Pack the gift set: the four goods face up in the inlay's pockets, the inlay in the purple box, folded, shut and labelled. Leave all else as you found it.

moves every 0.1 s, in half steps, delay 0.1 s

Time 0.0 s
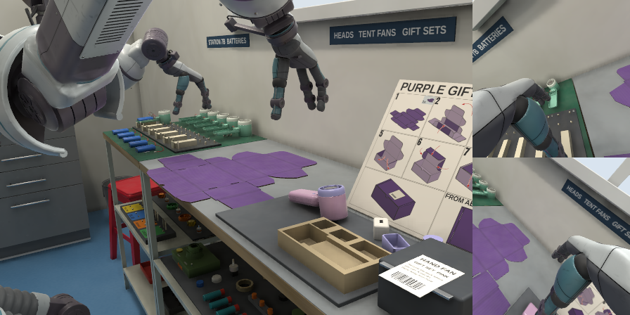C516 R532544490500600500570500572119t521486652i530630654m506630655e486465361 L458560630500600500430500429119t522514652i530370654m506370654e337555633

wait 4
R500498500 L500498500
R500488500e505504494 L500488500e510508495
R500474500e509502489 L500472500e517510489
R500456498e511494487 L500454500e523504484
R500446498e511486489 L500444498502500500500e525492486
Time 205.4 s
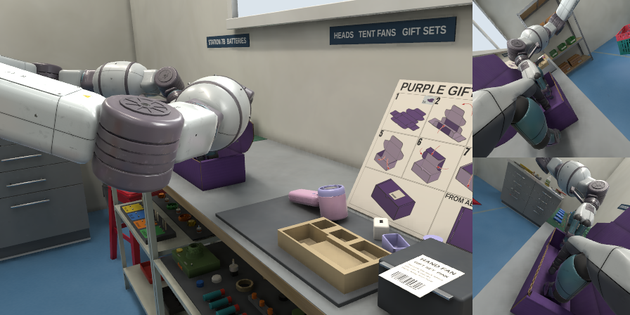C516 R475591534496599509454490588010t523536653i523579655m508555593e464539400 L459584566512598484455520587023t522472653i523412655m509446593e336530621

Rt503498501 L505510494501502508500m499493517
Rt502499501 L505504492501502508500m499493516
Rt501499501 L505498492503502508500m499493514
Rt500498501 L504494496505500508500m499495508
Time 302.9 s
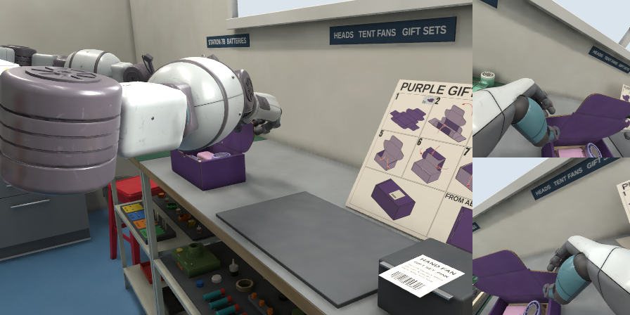C516 R504558517470558576593500536030t521533653i530583654m506584654e454524358 L470557582545558432417500445030t522467653i530417655m506417654e311514629

hold
Rt500502500i500497500m500497500 Lt500497500i500505500m500503500
Rt500504500i500496500m500495500 Lt500495500i500506500m500505500
Ri500496500 Li500506500
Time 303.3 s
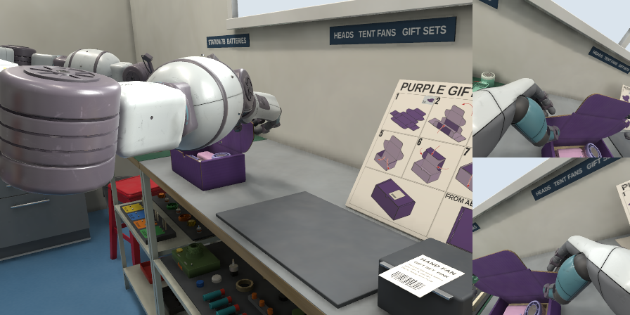C516 R504557517470558576593500536028t521534653i530582654m506582654e454524358 L470557583545558432417500445027t522466653i530419655m506418654e311514629

Rt500503500i500496500m500495500 Lt500496500i500506500m500505500
Rt500503500i500496500m500495500 Lt500496500i500506500m500505500
Rt500503500i500496500m500495500 Lt500496500i500506499m500505500
Rt500503500i500495500m500495500 Lt500496500i500507499m500505500
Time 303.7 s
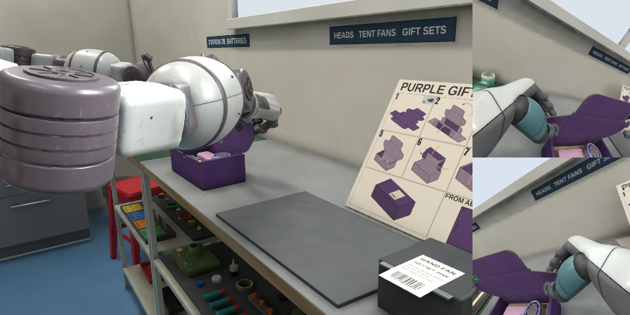C516 R504557517470558576593500536018t521538653i530577654m506576654e454524358 L470557583545558432417500445014t522460653i530426655m506424654e311514629

Rt500503500i500495500m500495500 Lt500496500i500506500m500505500
Rt500503500i500495500m500495500 Lt499496500m500505500
Rt500503500i500495500m500495500 Lt499496500i500505500m500505500
Rt500503500i500495500m500499500 Lt500496500m500505500
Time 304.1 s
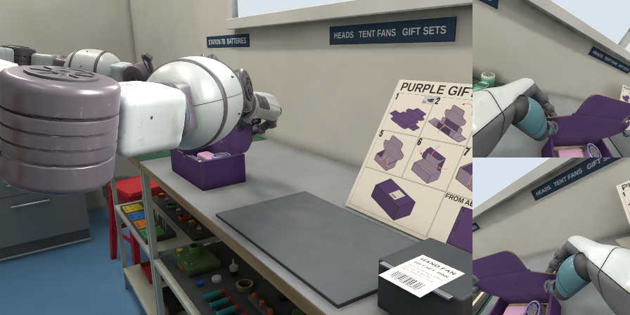C516 R504557517470558576593500536009t522542653i530571655m506570655e454524358 L470557583545558432417500445004t521455653i530433655m506430654e311514629

Rt500504500i500495500m500501500 Lt500495500m500505500
Ri500495500 Lt501496499i500503499m500500499
Rt500504501i500499500 Lt501492497i500505498m500501498
Rt500504500 Lt501488496i500508497m500502498
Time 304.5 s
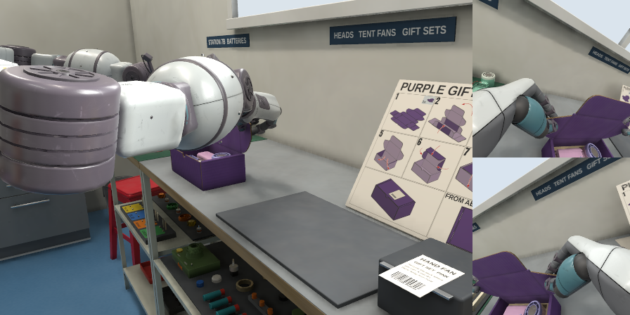C516 R504557517470558576593500536003t522546653i530567655m506571655e454524358 L470557583545558432417500445000t521454654i530435655m506432655e311514629

R500500500t500501499i500496498m500498499 Lt501489496
Rt500505498i500492498m500497499 Lt501488496m500504498
Rt500508496i500489496m500496498 Li499508497
Rt501510497
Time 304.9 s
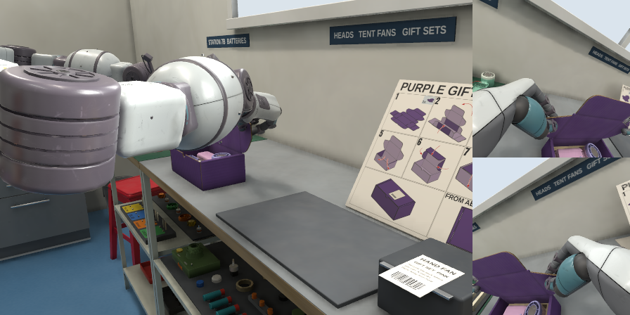C516 R504557517470558576593500536000t522547653i530565655m506568654e454524358 L470557582545558432417500445000t521453653i530435655m505432654e311514629

Rt501511497i499491497m500497499 Lm501504499
hold
hold
hold
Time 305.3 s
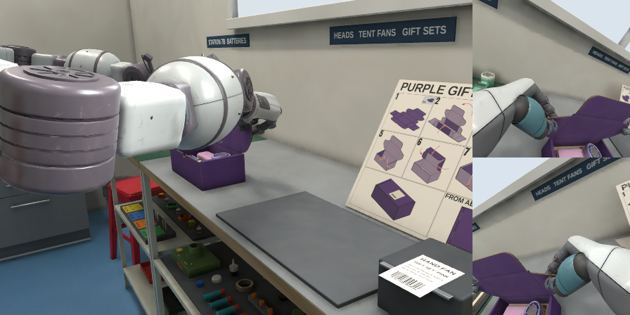C516 R504557517470558576593500536000t522547653i530565655m506568654e454524358 L470557582545558432417500445000t521453653i530435655m506433654e311514629

R492500499500510500500e492522497 L496502496500490500500e490518499
R488502497500520500500e483544493 L489502493500480500500e482540496
R482502496500528500500e481552494 L485502489500474500500e477552494
R480502498500532500500 L485502487500468500500
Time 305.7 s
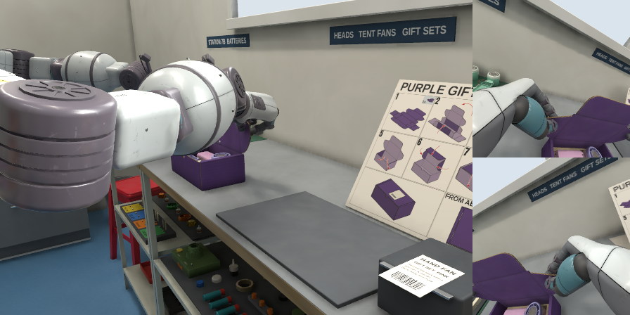C516 R503557516477558578596500528000t521547653i530565655m506568654e452528357 L469557582550558436421500438000t521453653i530435655m506432655e310517629

R478502498500538500500 L487502485500462500500
R476500500500540500500 L486500481500460500500
R472500502498542498500 L486500477502458502500
R468500507496542498500 L486500473502458502500
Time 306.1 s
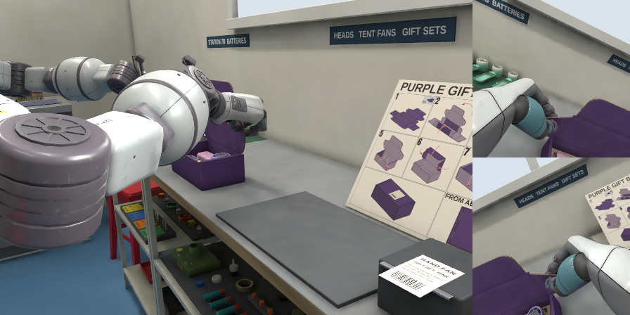C516 R499557515500558581600500500000t521547653i530564655m506569655e449540359 L466557580566559453442500418000t520453653i529436654m506431655e307529626

R467500509494542500500 L487500469502458504500e545536486
R467500515494540500500 L493500464502460506500t503490497m500506497e563532485
R469498519492540501500 L497498462503460508500e579528483
R470502521490540503500e524536598 L501500462503462510500
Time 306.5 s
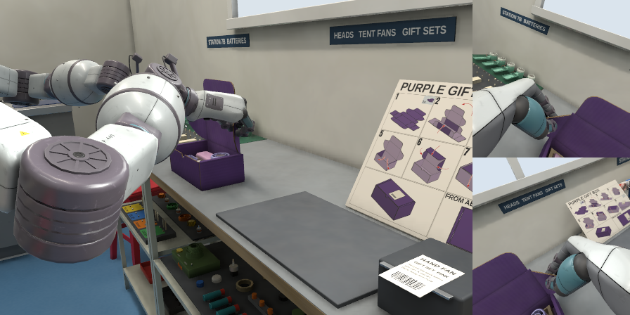C516 R495557516520561577597500475000t521548653i530566655m506568654e450546366 L464557576574561472465500406000t520452653i529434655m506433655e313534624

R470500523488540505500e525530606 L503500462503462512500
R470502527488536505500e521526613 L507502459503464514500
R470504531488532505500e517524613 L510504457503468514500m500502499
R470510527492526501500 L507510459503474508500
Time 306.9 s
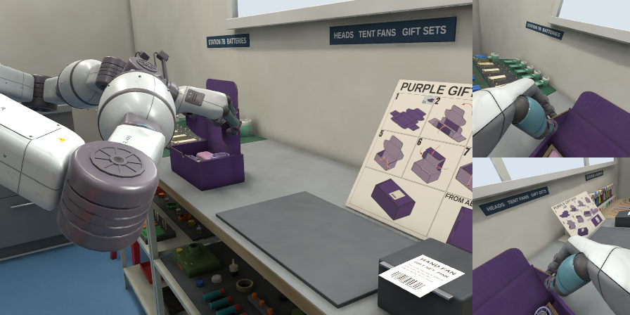C516 R490557519537566565587501450000t522547653i530567656m506566653e455553385 L464556571575566493490500400000t522453653i530433655m506435653e331540619

R470518521496518494500 L499516462506482500500
R466530507504508482500 L487530467513492487500
R463540495512500471500e478530476 L478540472518502476500
R465550489515494467500e472530452 L472550476519506468500
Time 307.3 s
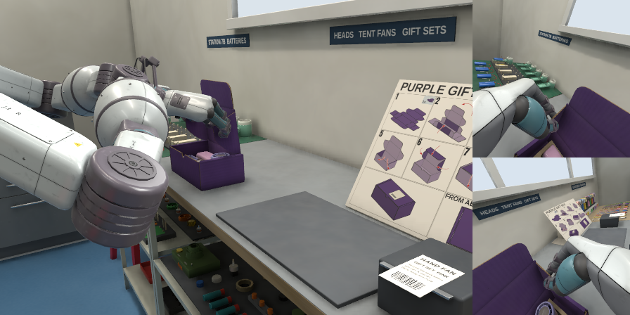C516 R484560520552560561580493440001t524547653i530570657m506566653e454559395 L461559565580560506502508400000t524454653i530430656m506436653e339547614

R467552489517494464500e468532451 L472552480519506466500t498489496e447552492
R473556488517494464500t498510497e452554454 L477556486519506466500e440576479
R479554490517496466500e446562458 L481556490519504468500e435588467
R487540493512496477500e461542471 L489542493514504479500e454566474
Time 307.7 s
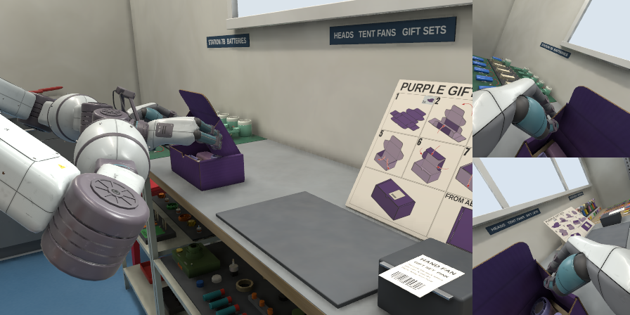C516 R480567517562541568578481440001t524547653i530570657m506566653e448565388 L456566563591540511503518402000t524453653i530430656m506436653e331555612

R496520500
R500508504 Lt498490497
Rt498509497
hold
hold
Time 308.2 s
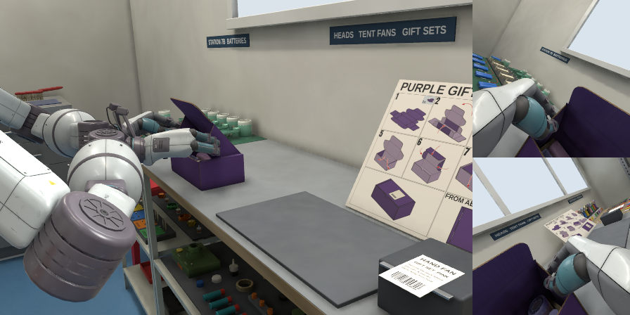C516 R479569516564532570577478440000t524547653i530570657m506566653e443570384 L455569563594532512505522403000t523454653i530431656m506436653e325564609

L504506498500502502500
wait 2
Rt497511496i499483494m500499500 Lt497492497i500510496
Rt498520492i499477491m500496498 Lt499497499i500504499
Rt499525489i499474489m501495497 Lt500501500i500499500
Lm500499500
Lt500501500i500499500m500498500
Lt500501500
L504504498t500503500i500498499m500497500
Lt499506500i500494499m500492501
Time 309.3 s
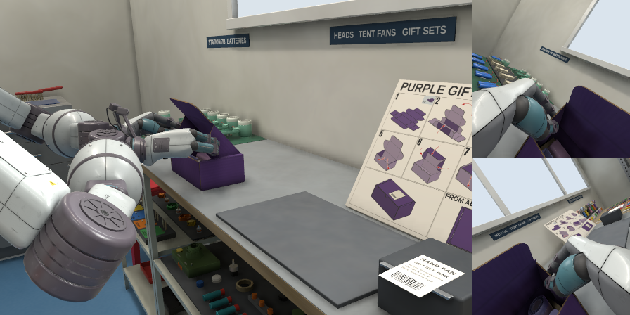C516 R479569516564532570577478439000t523547653i529569656m507563651e443570385 L455569562594533511504522403004t523456653i530428656m506434653e325564609

Lt499509500i500489498m500488501
Lt499511500i500486498m500486501
Lt499511500i500489499m500487501
Lt499510500i500493500m500489501
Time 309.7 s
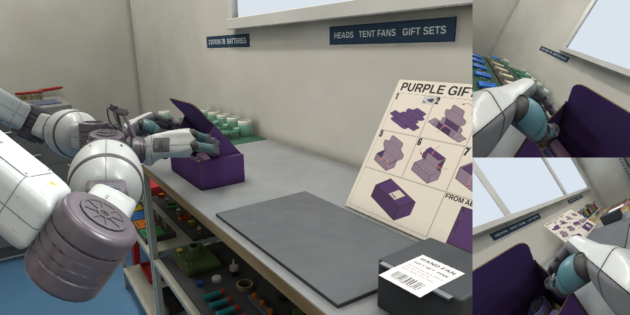C516 R479569516564532570577478439000t523547653i529569656m507563651e443570385 L455569562594533511504522403027t522466653i530416654m506421654e325564609

Lt499506500
Lt500502500i500499501m500496500
hold
Li500501500
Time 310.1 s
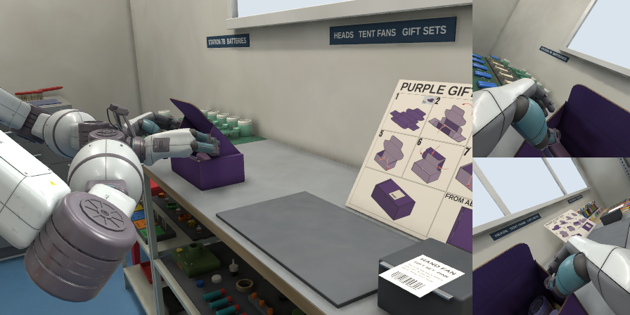C516 R479569516564532570577478439000t523547653i529569656m507563651e443570385 L455569562594533511504522403041t521473653i530411655m506412654e325564609

Rt498524490i500474489m500498500
hold
L498500500
L477496490e477520490
L454490482e461528487
L446486482499502506500e462512499
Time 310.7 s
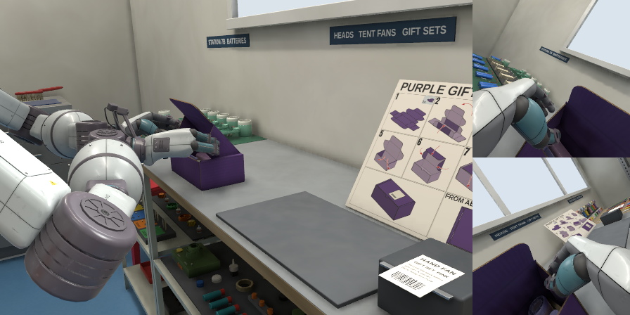C516 R479569516564532570577478439000t523547653i528568656m507563652e443570385 L453569561594534511503522403040t521472653i530412654m506412654e324565608

L459482493497506514500
L479476508496508526500
L491474517495510535500
R498506502498498498500 L496470522493512539500
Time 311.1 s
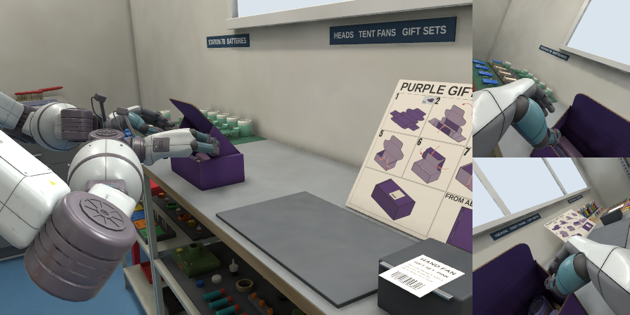C516 R479569516564532570577478439000t523547653i528568656m507563652e443570385 L445565560589545507497521402040t521472653i530412654m506412654e318564610

R498506502500498496500 L498472522491512539500e501440536
R498506502501498494500 L498472522491512539500e507436534
R500506502503498492500 L498472522493512539500e510436529
R500506502503498492500 L498472522493514539500e512430529
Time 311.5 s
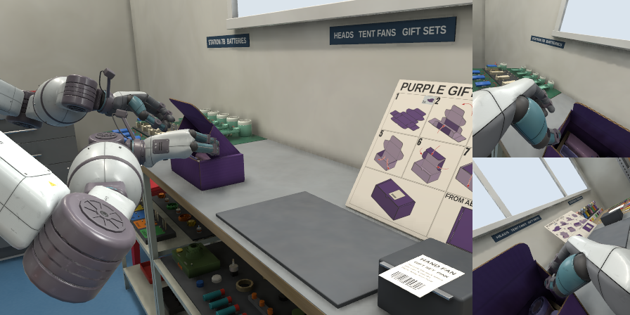C516 R479569516566528570576476439000t523547653i528568656m507563652e443571384 L444560565572569496483512402040t521472653i530412654m506412654e319549618

R498504502501498492500t497524490i501474488 L500472522493514539500e514432527
R498504502501498494500 L502468520495514537500e520440520
R500504502503498494500 L503464516497516534500e521448514
R498504502503498492500 L503462508501520532500e525452512
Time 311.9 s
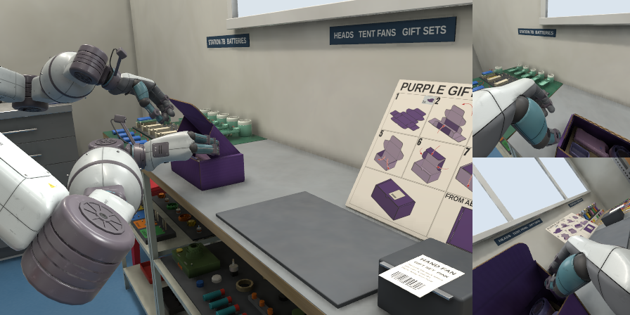C516 R479570517567524571574474438000t522547653i527568656m507563652e442571384 L443555568552584488471504404040t521472653i530412654m506412654e322537622

R498504502503498492500 L506458501502524530500e529454510
R500502502503498492500 L508454495506526526500e531454507
R500502502503498492500 L511448491508528523500
L513444487510532521500
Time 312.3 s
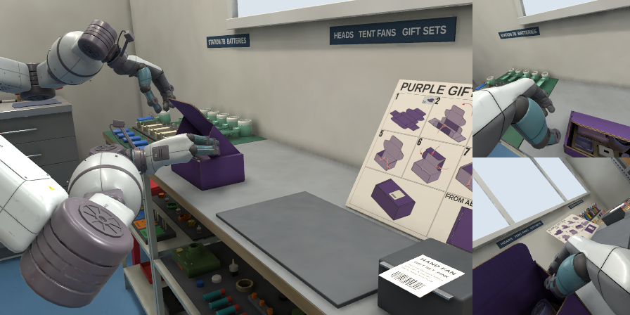C516 R479570517568519571573472438000t522547653i527568656m507563652e442572384 L444547568535592484457501410040t521472653i530412654m506412654e327530623

L514444481510534519500
L518448472513534515500
L521456458513534513500
L527470440515534513500
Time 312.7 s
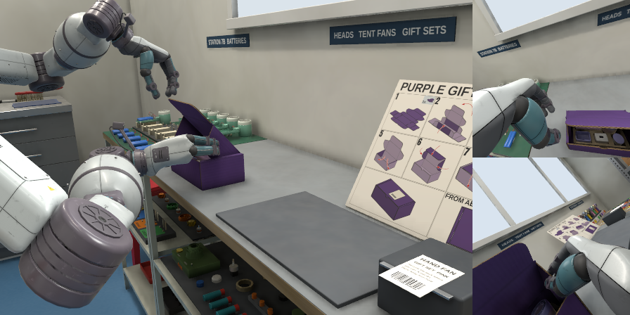C516 R479570517568518571573472438000t522547653i527569656m507563652e441572384 L447536562518597486435502424040t521472653i530412654m506412654e338521623

L534482423517532511500e582474475
L540494404519532508500e595478466
L543502394521532506500e599482460
Rt496524490i501473488 L543508388521532506500e602486451
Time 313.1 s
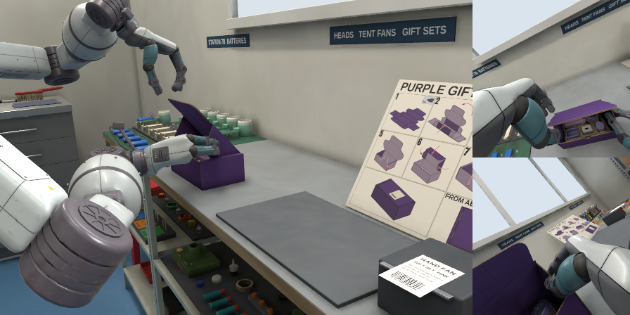C516 R479570517568518571573472438000t522547653i527568656m507563652e441572384 L452533547510599494421505439040t521472653i530412654m506412654e351517618

L541506392518530504500e596484450
L528504427512520503500
Rt495524490i499476489 L511502469
hold
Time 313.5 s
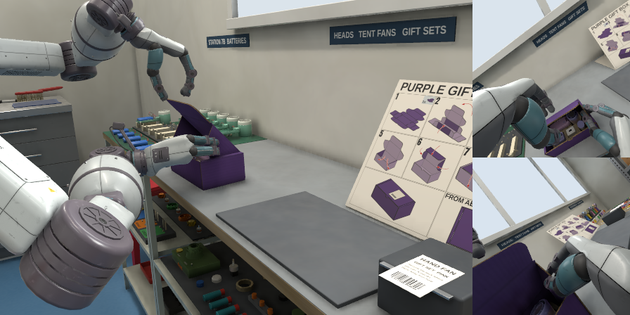C516 R479570517568518571573472438000t523547653i530568656m507562652e441573385 L459535529507600505412509454040t522472653i530412654m506412654e369514608

hold
hold
hold
hold
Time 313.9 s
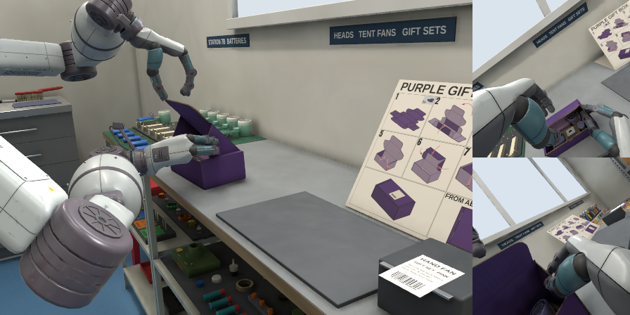C516 R479570517568518571573472438000t523547653i530568656m507562652e441573384 L459535529508600504412509454040t522472653i530412654m506412654e369514608

hold
Rt493521491i499478491m499500500
Rt492515494i499482493m499502501
Rt493512495i498485494m499504501
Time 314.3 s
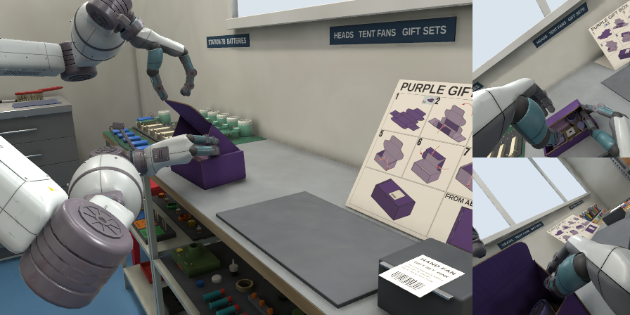C516 R479570517568518571573472438000t525547653i533568656m506562652e441573384 L459535529508600504412509454040t522472653i530412654m506412654e369514608

Rt492510497i496488496m500503501
Rt494508497i498488496
Rt495507498i499489497m500501501
Rt496506498i499490497
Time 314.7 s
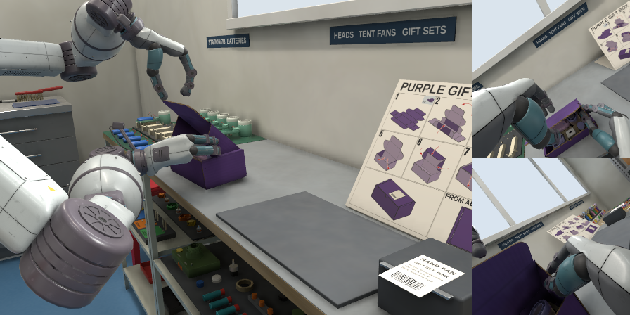C516 R479570517568518572573472438001t523546653i531568656m506566653e441572384 L459535529508600504412509454040t522472653i530412654m506412654e369514608

Rt496506498m500501500
Rt496506498i499491497m500501500
hold
Rt496505498
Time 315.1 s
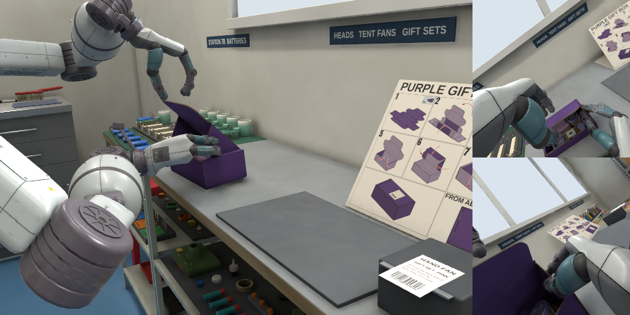C516 R479570517568517572573472438002t523545654i530568656m506567654e442572384 L459535529508600504412509454040t522472653i530412654m506412654e369514608

R486502503i500492497e486514501
R461502511498498500500e469538511
R439502519e464548523
R432502526498498502500e456558530
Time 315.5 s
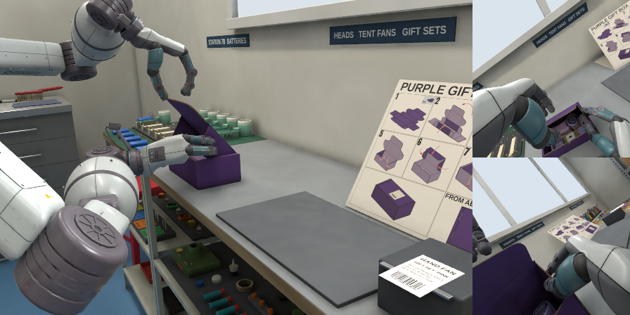C516 R473570519567518572573472438004t522544653i531569656m506567654e437578386 L459535529508600504412509454040t522472653i530412654m506412654e369514608

R434502526i499491497e454556532
R434502526t497506498
R447502518498500500500
R469502513
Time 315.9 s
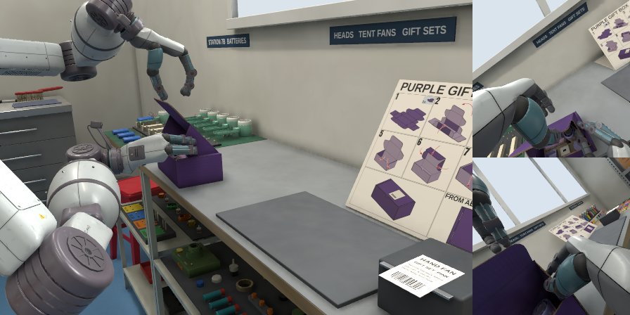C516 R461570523567520571573472438004t522544654i530569656m506567654e430587393 L459535529508600504412509454040t522472653i530412654m506412654e369514608

hold
hold
hold
Rt498509498i499489497
Rt499518495i499483494m500497499
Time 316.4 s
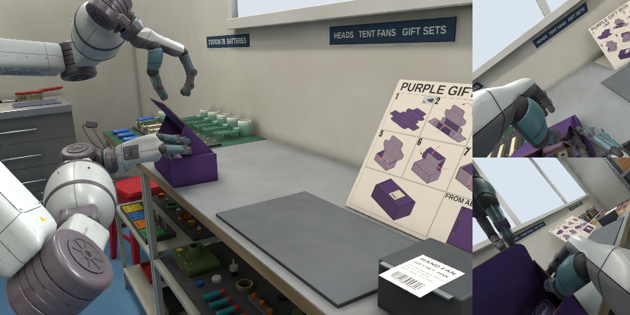C516 R460570523568520571573472438004t522544654i530569656m506567654e429588394 L459535529508600504412509454040t522472653i530412654m506412654e369514608

Rt500528490i499476490m501494497
Rt501531487i499474488m501493496
hold
Rm500498499
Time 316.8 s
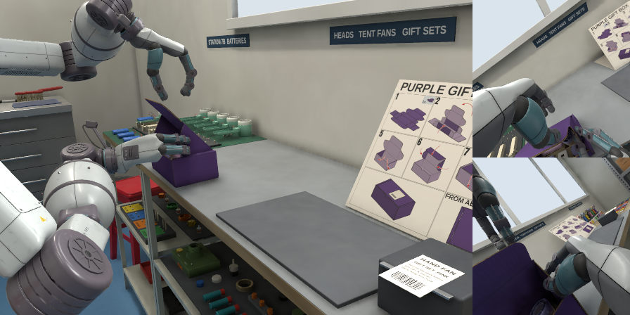C516 R460570524568520571573472438000t524546653i531568656m507561650e429588394 L459535530508600504412509454040t522472653i530412654m506412654e369514608

hold
R507502493 L500498500
R521502490 L500494500
R535500485 L500490500
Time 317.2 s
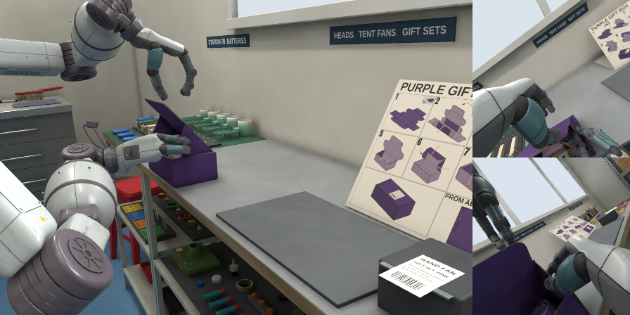C516 R461570524568520571573472438000t523547653i530568656m506561651e429588394 L459535530508600504412509454040t522472653i530412654m506412654e369514608

R541500485e518476470 L500488498
R541500485500498500500t500527489i499475489m500498499e518474472 L502492500
R541500487 L502496500
R541500487
